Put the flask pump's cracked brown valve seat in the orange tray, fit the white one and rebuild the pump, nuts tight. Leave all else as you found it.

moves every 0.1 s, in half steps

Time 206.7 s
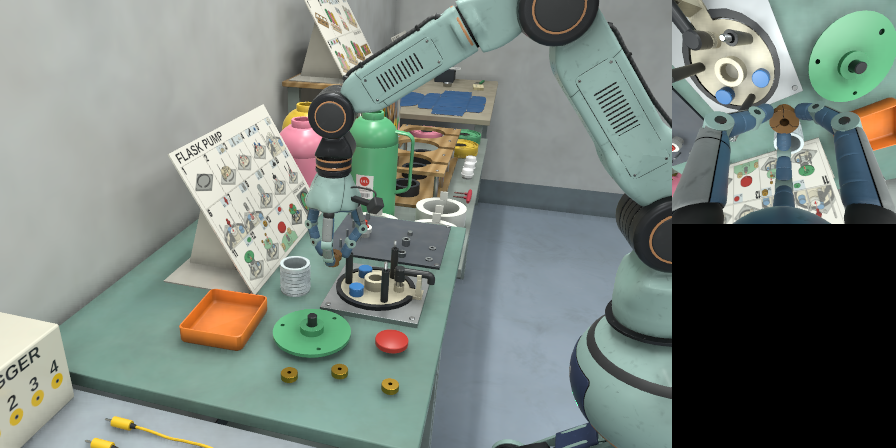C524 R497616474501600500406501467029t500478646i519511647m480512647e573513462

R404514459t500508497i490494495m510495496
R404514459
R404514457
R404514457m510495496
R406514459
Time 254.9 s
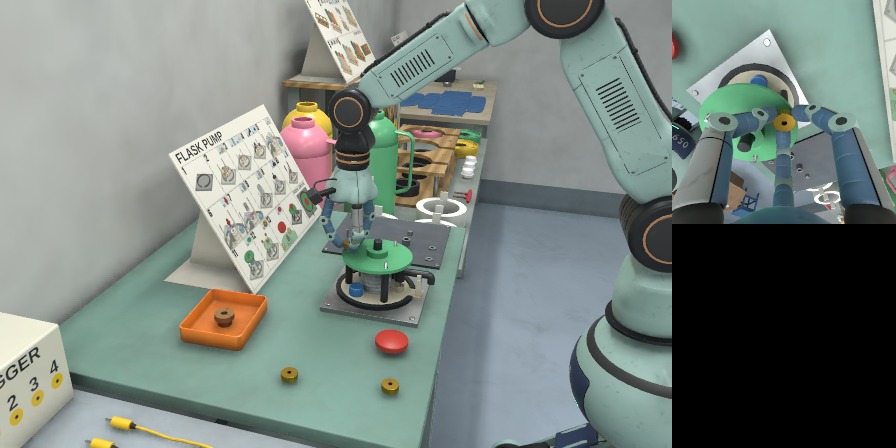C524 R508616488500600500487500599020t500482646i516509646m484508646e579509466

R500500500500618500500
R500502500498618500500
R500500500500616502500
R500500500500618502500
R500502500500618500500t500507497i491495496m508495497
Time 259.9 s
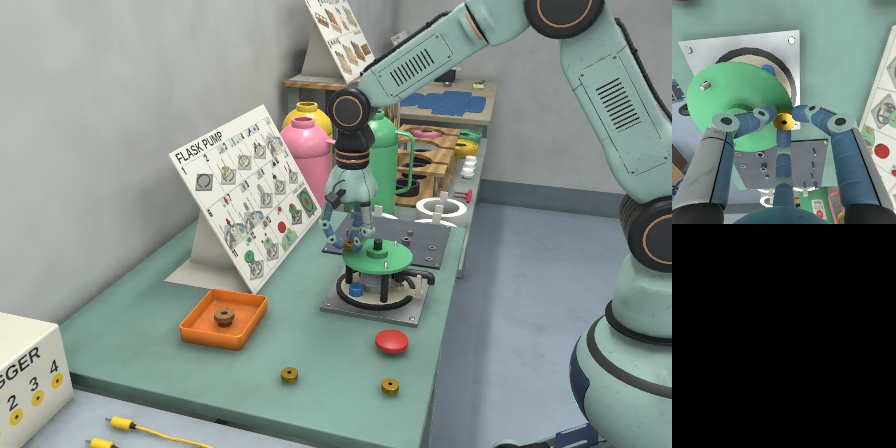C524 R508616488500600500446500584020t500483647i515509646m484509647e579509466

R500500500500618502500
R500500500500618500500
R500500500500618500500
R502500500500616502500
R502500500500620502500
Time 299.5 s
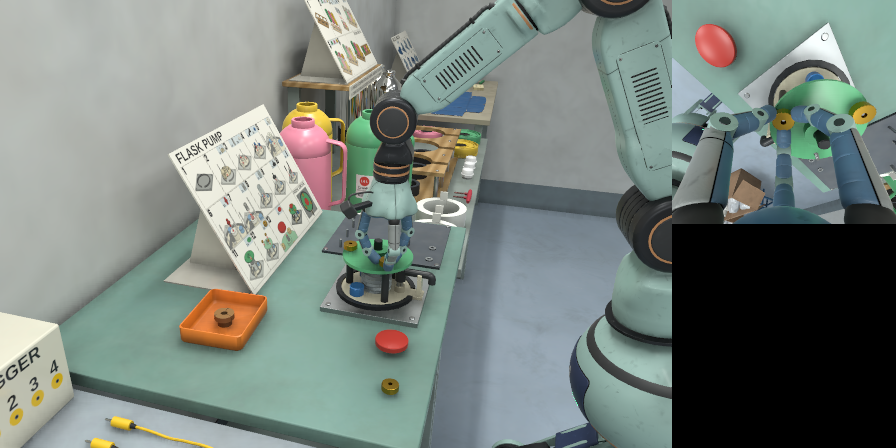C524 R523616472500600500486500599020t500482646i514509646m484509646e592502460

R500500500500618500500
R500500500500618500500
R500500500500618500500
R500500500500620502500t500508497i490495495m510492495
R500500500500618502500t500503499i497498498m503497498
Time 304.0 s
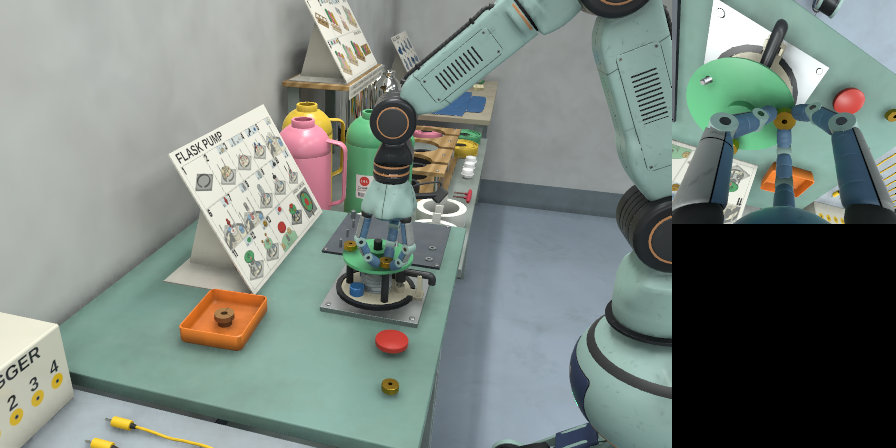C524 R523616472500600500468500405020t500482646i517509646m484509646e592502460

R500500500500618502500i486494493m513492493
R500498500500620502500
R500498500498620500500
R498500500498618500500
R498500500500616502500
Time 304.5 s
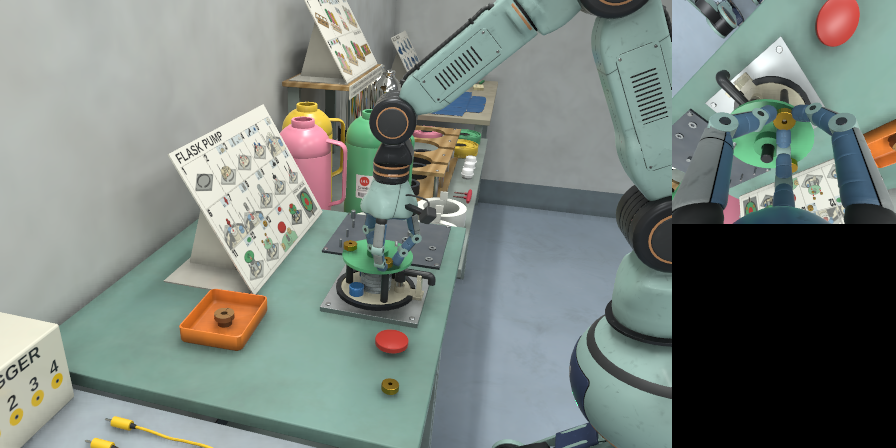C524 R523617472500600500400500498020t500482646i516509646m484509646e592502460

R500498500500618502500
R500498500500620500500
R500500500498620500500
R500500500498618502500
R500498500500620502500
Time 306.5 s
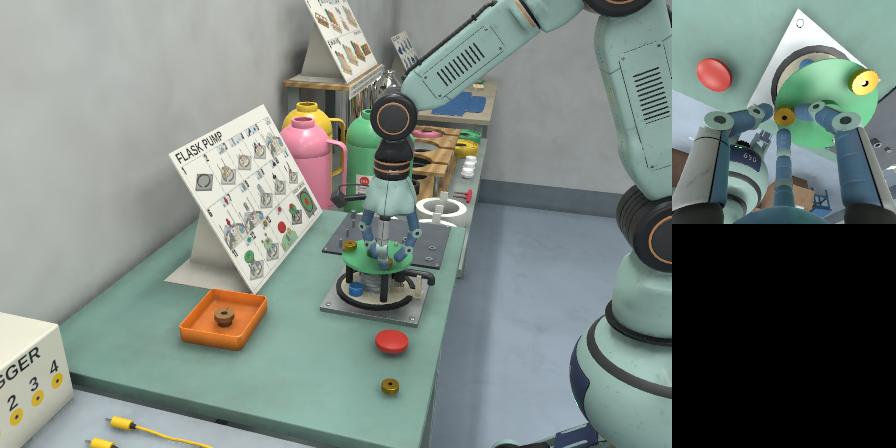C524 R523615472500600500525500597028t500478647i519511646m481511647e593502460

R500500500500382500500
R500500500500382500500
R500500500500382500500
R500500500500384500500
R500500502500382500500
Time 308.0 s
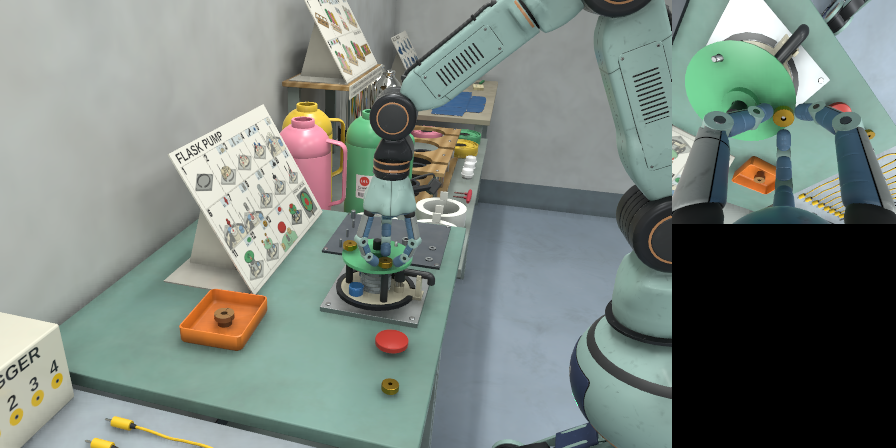C524 R523615472500600500506500400029t500478647i519511646m480511647e593502460

R500506500502384500500
R500506500502382500500t500505500i497498500m504498500
R500506500500382500500
R500506500500400500500t500505500i497498500m504498500
R500504500500480500500t500499500i497498501m504498500
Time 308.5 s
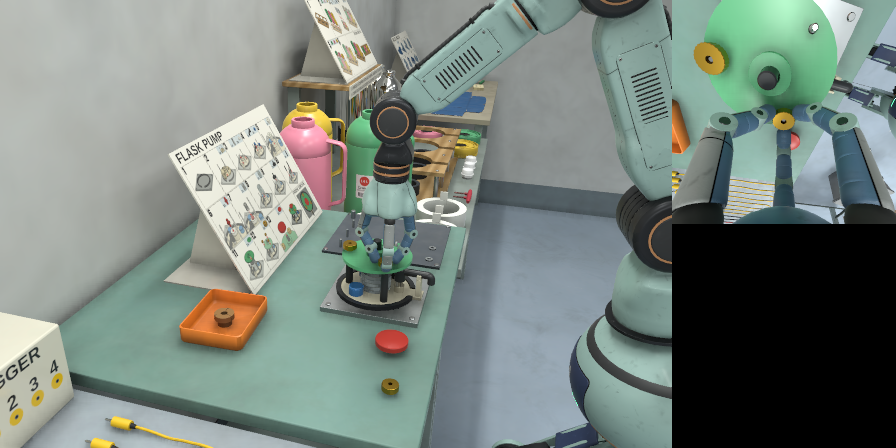C524 R523617472500600500586500448023t500481647i517510646m483510647e592502460

R502500498500568500500t500502499i500499500m501500499
R502500500500610500500t500506497i495497497m506497497
R500500500500620500500t500511495i490495494m510493494
R500500500500620500500t500513494i486493492m512491493
R500500500500618500500t500512495i487493493
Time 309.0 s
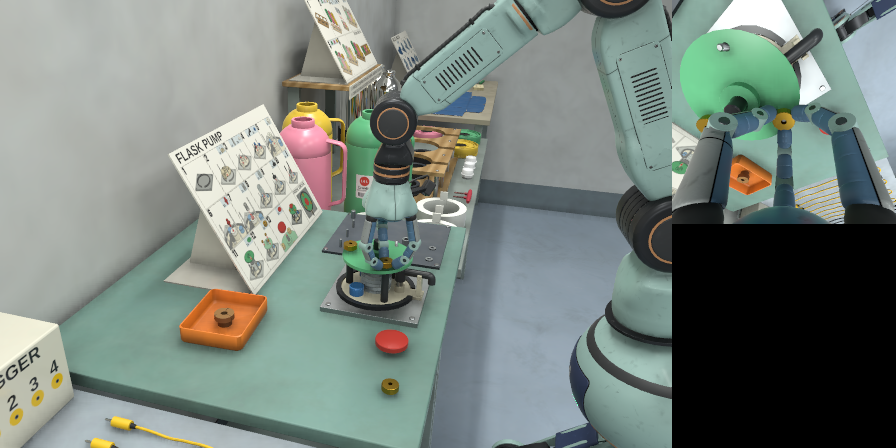C524 R523617472500600500512500401020t500482646i516509646m485510646e592502460

R500498500500618502500
R500498500498618502500
R500498500498618500500m512491494
R500500500500620500500
R500500500500618500500
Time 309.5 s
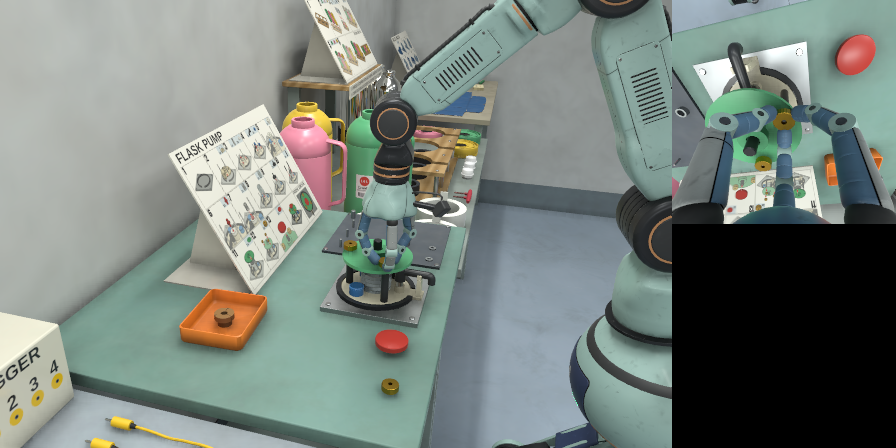C524 R523617472500600500411500455020t500482646i516509646m484510646e592502460

R500498500498620500500
R500498500498620502500
R500498500500618502500
R500498500500618500500
R500500500500618500500m511490493
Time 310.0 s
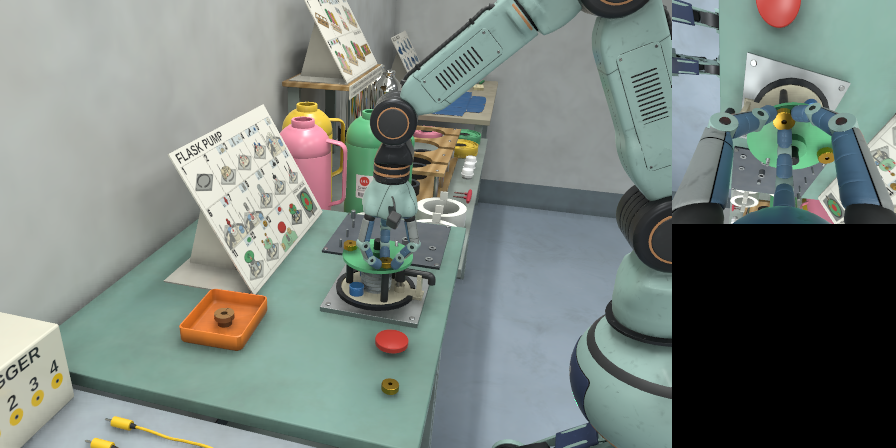C524 R523617472500600500421500561020t500482646i516509646m484510646e592502460

R500500500498618500500
R500498500498616502500
R500498500500620502500
R500498500500618500500
R500498500500618500500
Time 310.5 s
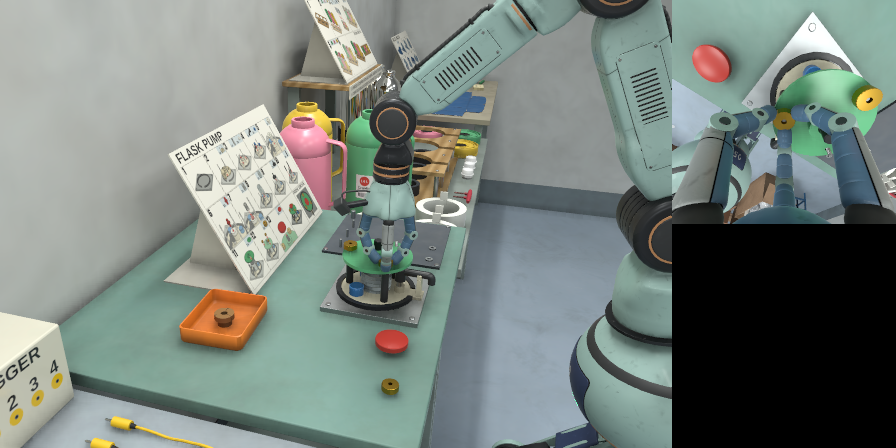C524 R523617472501600500519500598020t500482646i516508646m485510646e591502460

R500498500500618500500
R500498500500618502500i487495493m510489493
R500500500500620502500
R502500500500618500500i485497493m509485493
R502500500500612500500t500509496i483501494
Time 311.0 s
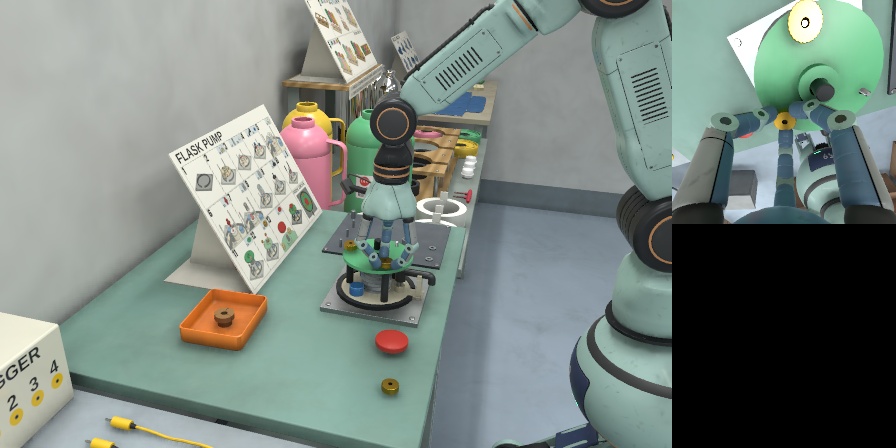C524 R523617472500600500596500526020t500483646i518505645m486511646e592502460

R500500500500570500500
R502500500500524500500i482502493m508485493
hold
Rt500511495i483503494m508484493
Rt500508496i490498496m508491495
Rt500503499i496500499m502496499
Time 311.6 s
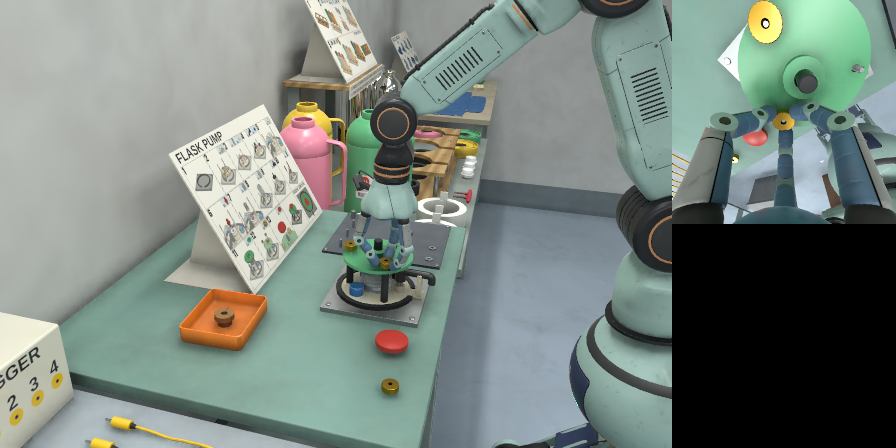C524 R523617473500600500600500507020t500482646i516506645m485511646e592502460

Rt500499500i501500500m499500500
Rt500497500i503502500m497501500
Rt500495500i504503500m495502500
R500500500t500493500i505506500m493502500
Rt500495500i504506501m495501500
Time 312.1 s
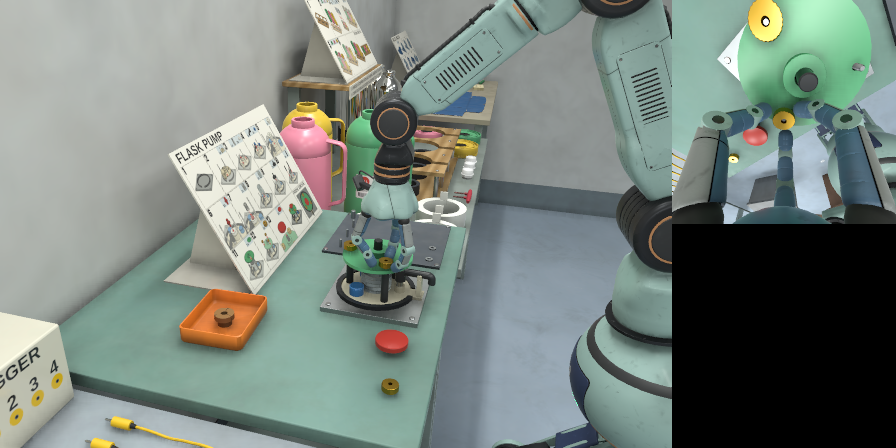C524 R523617472500600500600500507033t500475647i522510646m479514646e592502460

Ri502504501
R500496500i500502501
R500478500
R500460496500494500500m499500500
R499454482500468500500
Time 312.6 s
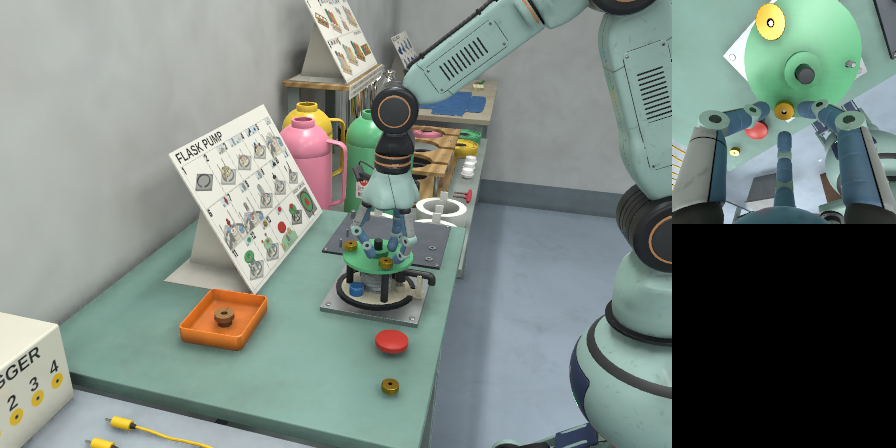C524 R523611472500600500599500511037t500473647i523513647m478514646e594501459

R498460466500438500500
R496484452500414500500
R497510446500402498500i500501500
R497524444500396498500
R497524444498396500500
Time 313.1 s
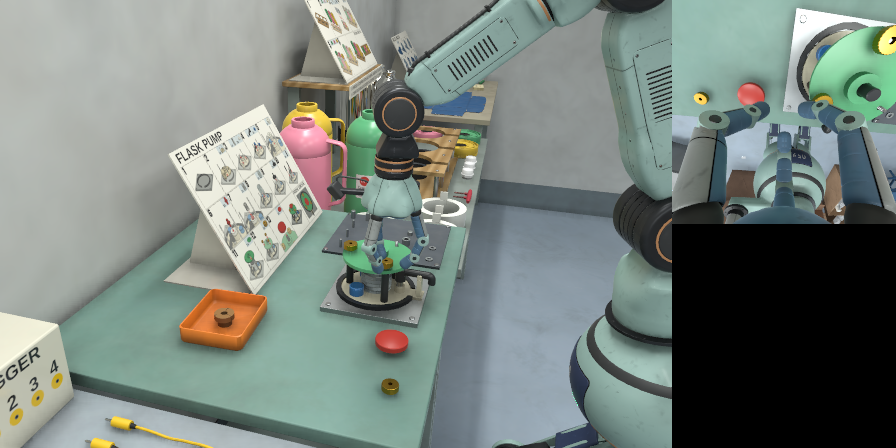C524 R523610459501600501564499577037t500473647i523513647m477514646e596500457

R499524444498396500500
R499526444500396500500
R497526446500398500500
R497526444498396500500
R499526444498398500500
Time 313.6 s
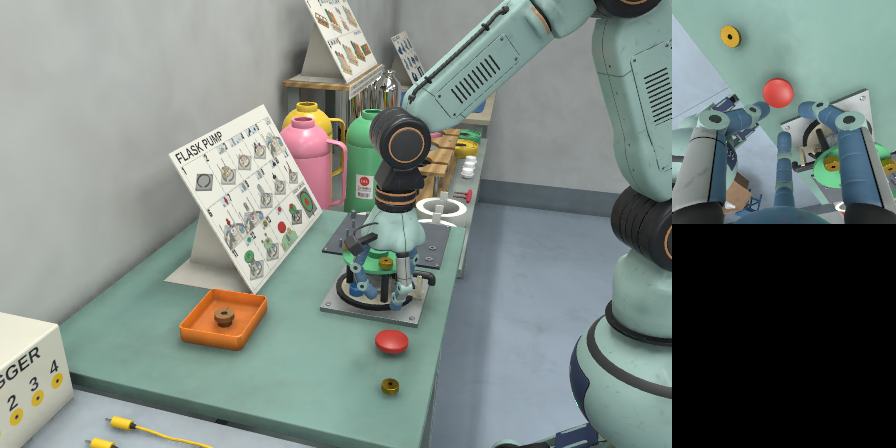C524 R522618443500600500462500592037t500473647i523514647m477514646e591502454

R499526444500396500500
R497524444500396500500
R497524444498398500500
R497524446498398500500
R497526444500396500500
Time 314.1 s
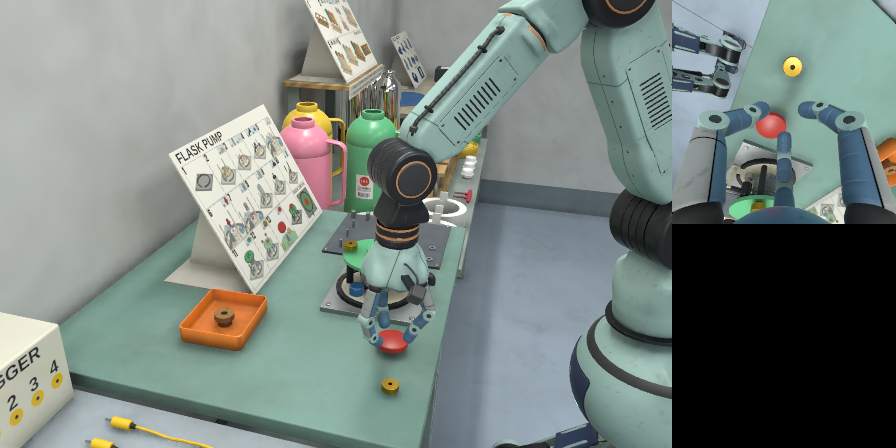C524 R522624427500600500402500520037t500473647i523514647m477514646e585505449

R499526444500396500500
R499528448500404500500
R498532460500428500500
R499532476498458500500
R500520490498480500500
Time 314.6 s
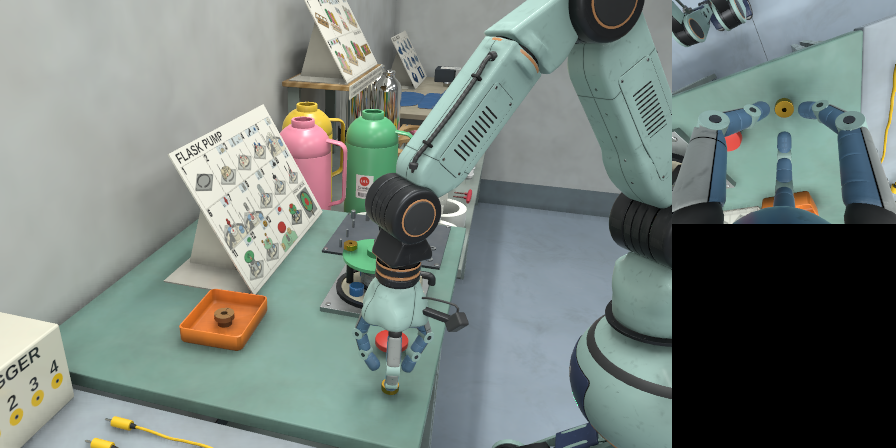C524 R521632417500600500411500455037t500473647i523514647m477514646e578509443

hold
hold
hold
R500512502
R502524502
R500526500
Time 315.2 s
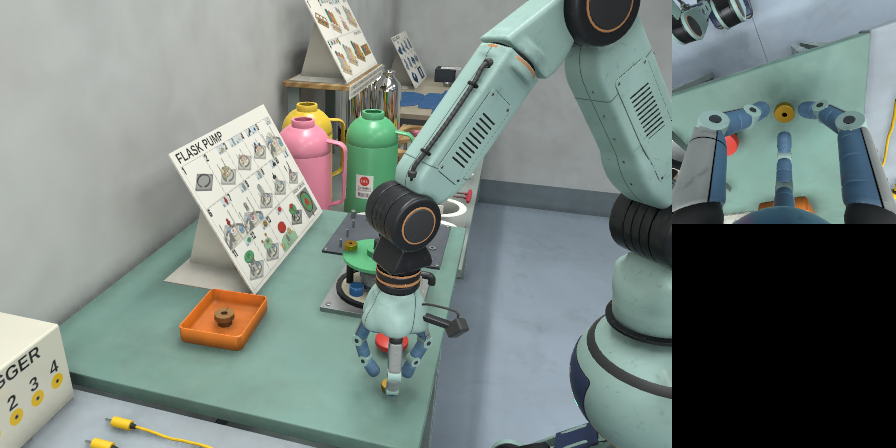C524 R522635417500600500411500454037t500473647i523514647m477514646e576510443

R500522500
R500514500
hold
hold
Rt500506500i494496500m504497500
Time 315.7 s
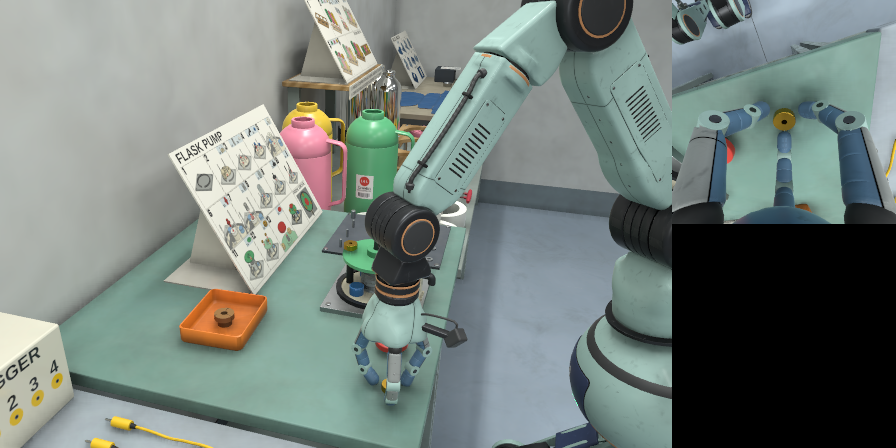C524 R521638417500600500411500454037t500473647i523514647m477514646e574511442

Rt500512500i489493500m509494500
Rt500511500m510494501
Rt500506500i494497499m504498500
Rt500503498i496497497m503498498
Rt500507496i490494494m508495494
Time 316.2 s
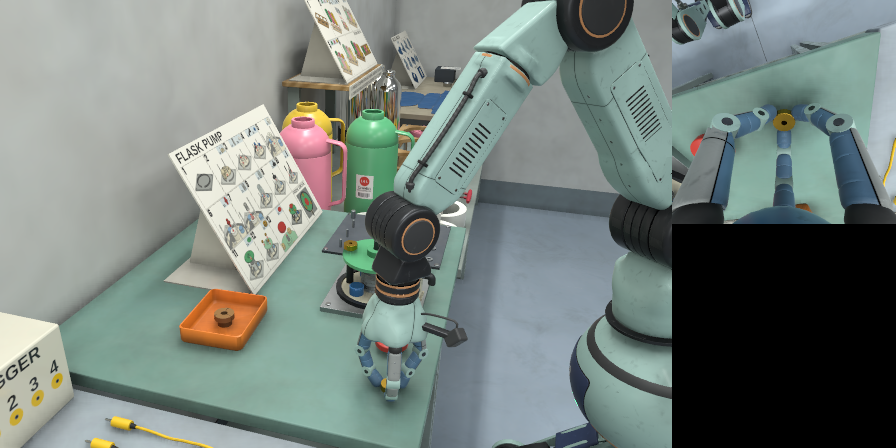C524 R521638417500600500411500454022t500482647i516509647m483510647e574511442

Rt500511494i486491492m513492492
Rt500512494i485492492m514492492
Rt500511495m513492493
Ri485492492
hold
hold
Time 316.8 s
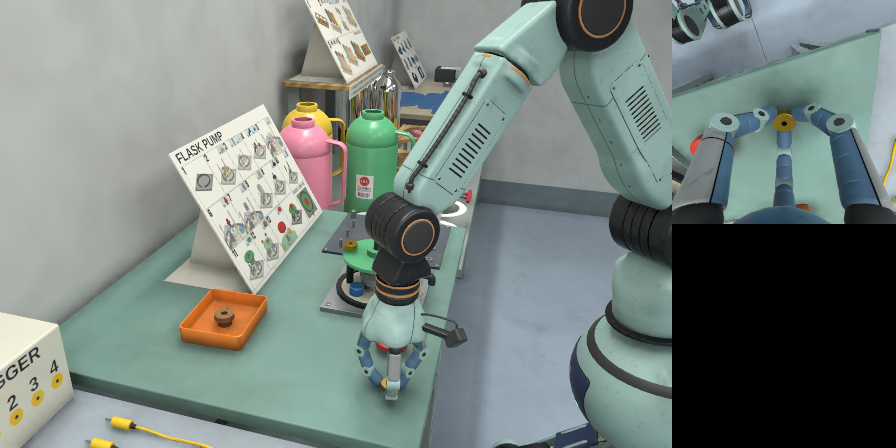C524 R521638417500600500411500454020t500483646i515509647m484510646e574511442

R500480500
R500460502500498500500
R501444512500490500500
R503440528500480500500
R505446554500462500500
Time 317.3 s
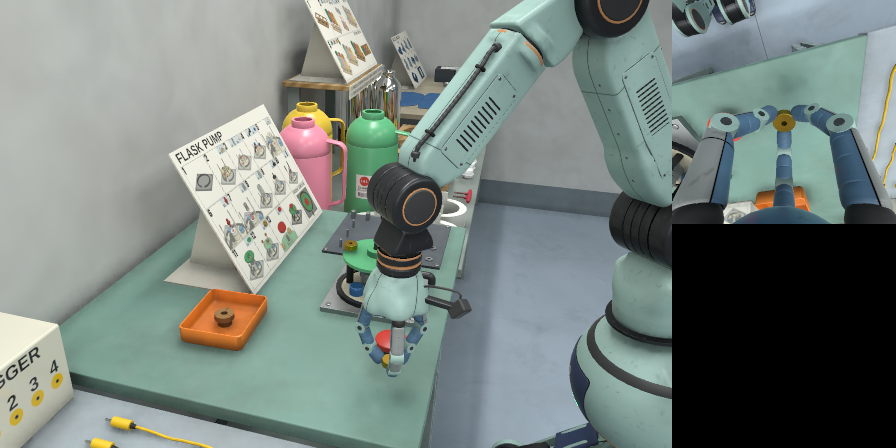C524 R522629419500600500414500450020t500483646i515509647m484510646e581507446

R510456579502444500500
R511466593502432500500
R511470595502430500500
R511470599502428498500
R511470601502426498500
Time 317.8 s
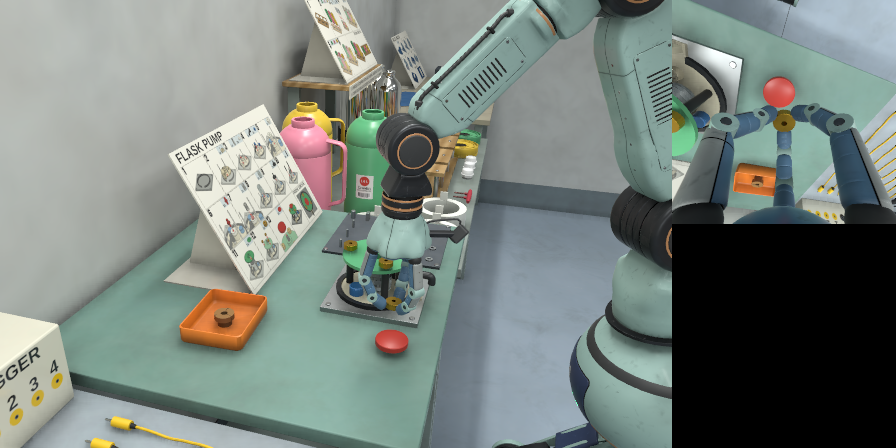C524 R524618441500600499454499411020t500483646i515509647m484510646e592501454

R511472601502426500500
R511472601504426500500
R511472599504428500500
R511470599502426498500
R511470599502428498500
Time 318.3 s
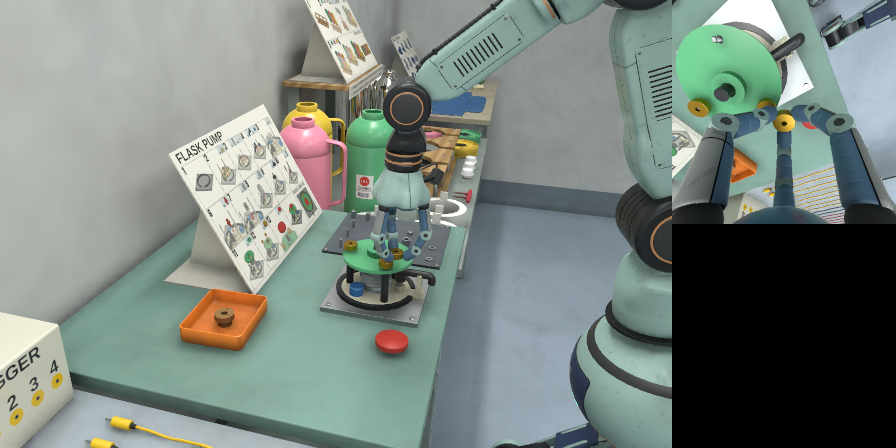C524 R527610468500600499521499402020t500483646i515509647m484510646e599499458

R511472597504430500500
R509476593502432500500
R510482587502436500500
R505504558502458500500
R501524524502482500500
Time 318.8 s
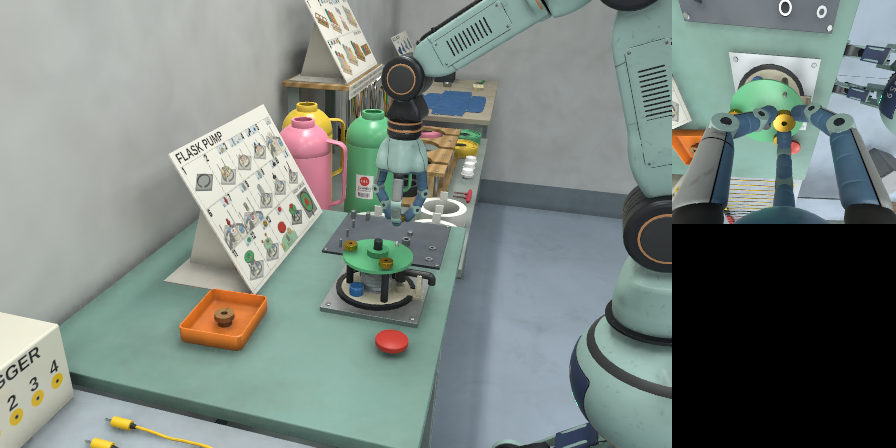C524 R530605493500600499575500434020t500483646i515509647m484510646e599500462

R500522506502494498500
hold
R500500500502500500500
hold
R500502500
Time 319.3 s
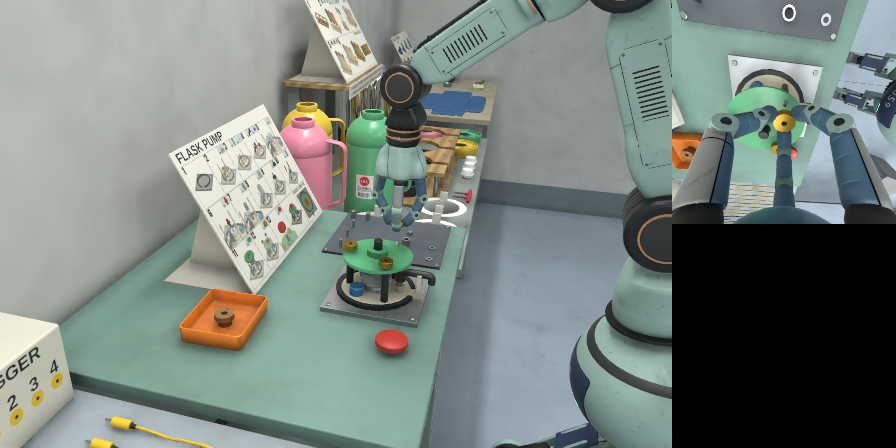C524 R530608494500600500577500436020t500483646i515509647m484510646e597500462

R502514500
R504528500
R502534500
R500530500
R500522500
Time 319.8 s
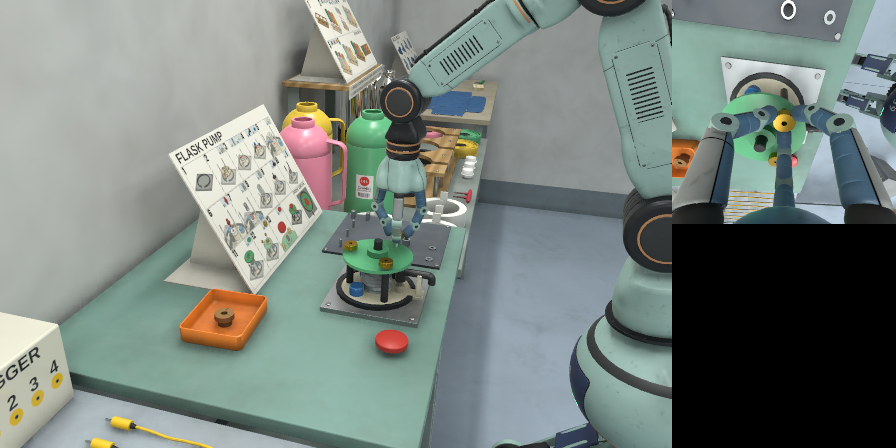C524 R530614494500600500577500436020t500483646i515509647m484510646e594501464

R500516500
hold
R500502500
hold
hold
R500502500500548502500
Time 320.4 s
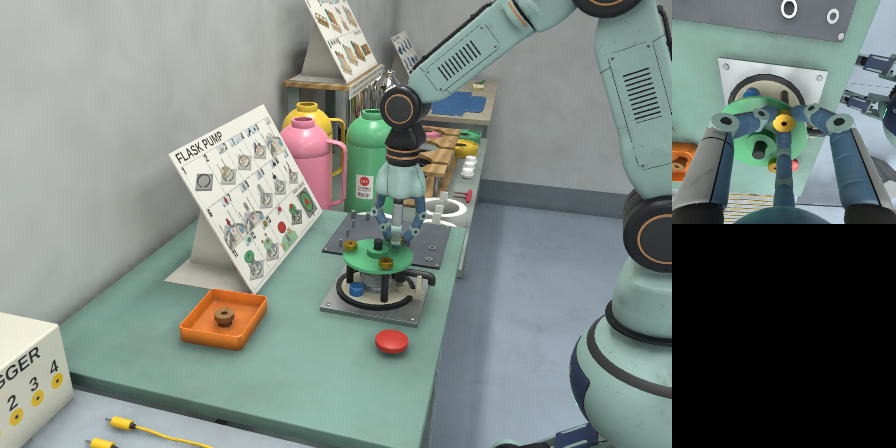C524 R530616494500600500577500436020t500483646i515509647m483510646e593502464

R500502500500598502500
R500500500498618500500
R500500500498620500500
R500502500500618500500
R500500500500616500500
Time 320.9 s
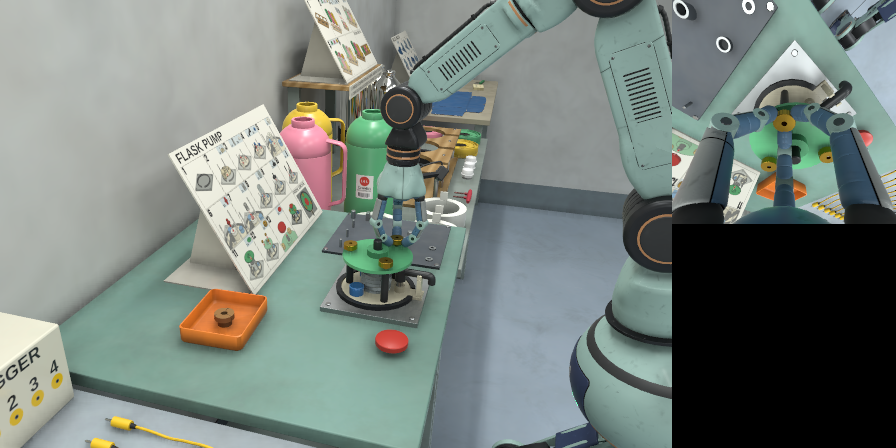C524 R530616494500600500485500401020t500483646i515509647m484510646e593502464

R498500502500616502500
R498502502500620502500m512491494
R500500502500618500500
R500500502498618500500
R500502502498620502500
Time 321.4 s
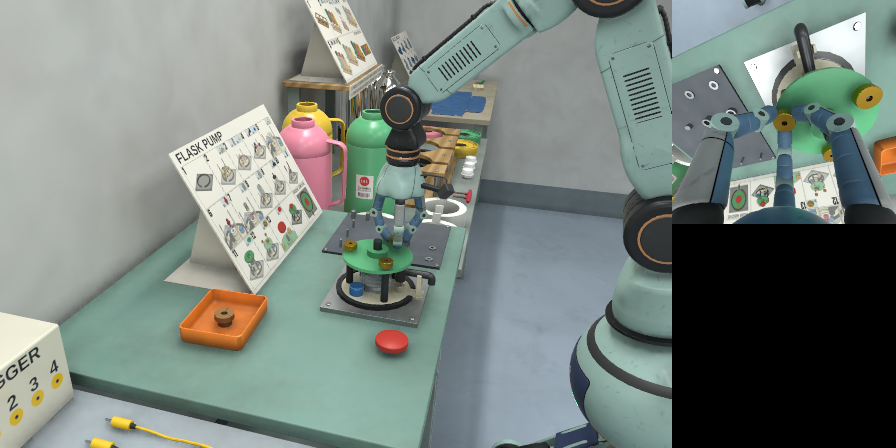C524 R530616494500600500405500470020t500483646i516508647m484510646e593502464

R500500502500618502500
R500500502500618500500i484494492m510490494
R500502502500616500500
R500502502500620502500
R500500502500618502500
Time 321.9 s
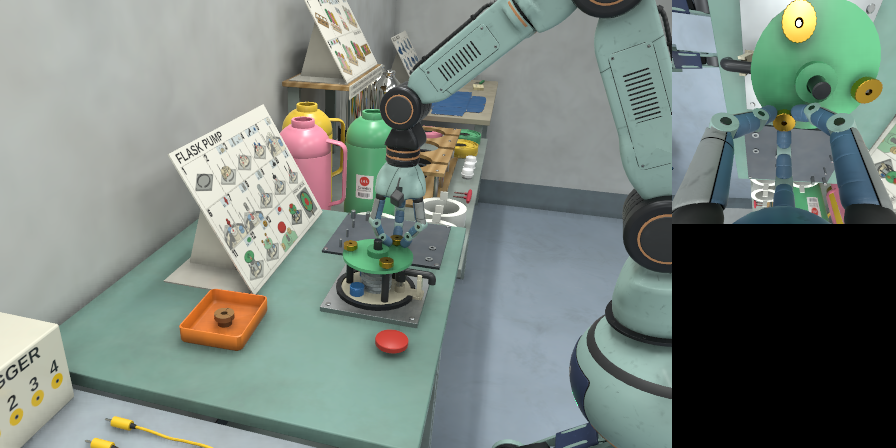C524 R530616494500600500423500564020t500483646i516509647m484509646e593502464

R502500502498616500500
R502502502498618500500
R502502502500620500500
R502500502500618500500
R502500502500618500500
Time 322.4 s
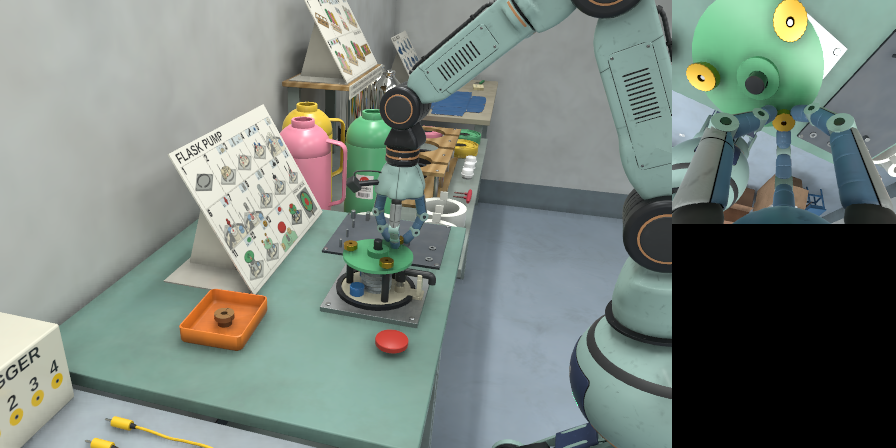C524 R530616494500600500534500594020t500482647i515509647m484509646e593502464

R502502500500618500500
R502500500500618500500
R502500500500616500500t500509496i489495495m509494496
R502502500500618500500t500503499i496498499m503498499
R502500500500602500500t500499500i501500500m499500500
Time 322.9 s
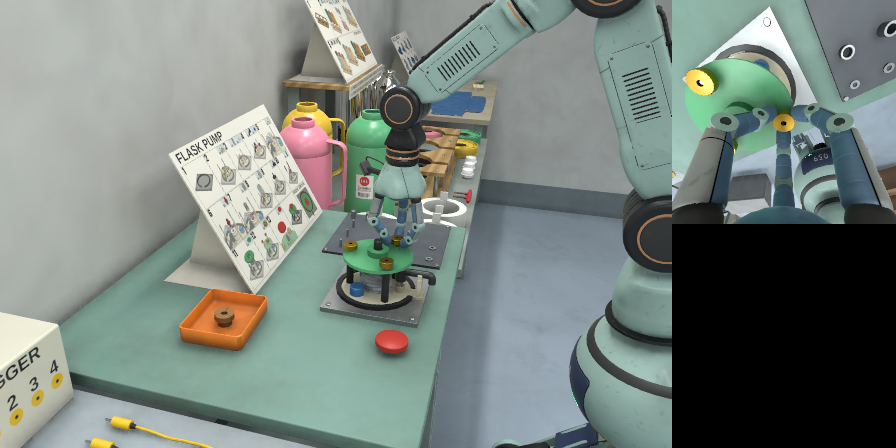C524 R530616494500600500598500522020t500482647i515509647m483509646e593502464

R500496500500520500500t500497500i503502500m497501500
R500492498502432500500t500497500m497501500
R500490498502390500500
R500490500500380500500i501501500m500501500
R500494500500380500500t500499500i502501500
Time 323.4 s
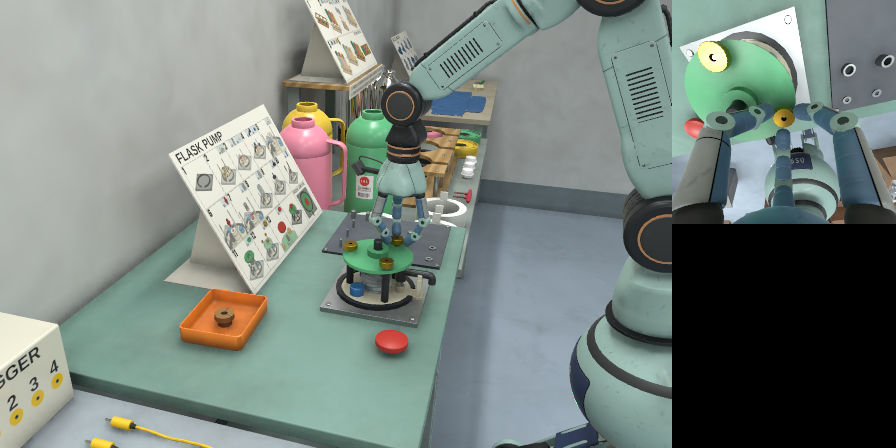C524 R530615494500600500588500548027t500478647i518510647m480510646e594501464

R500498500500382498500m500501500
R500498500500384498500
R500498500500382500500
R500500500500380500500
R500500500500382500500
